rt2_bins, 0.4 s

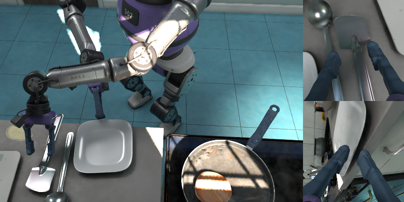R 547 299 30, 47 81 -35, -18 -30 -94, 16. L 768 304 64, 48 49 -73, 71 -71 -1, 48. Camera 733 786 829, -37 -42 -83, -75 66 0

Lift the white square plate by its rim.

0 138 144 125 128 128 128 214 133 132 97 128 128 129 133
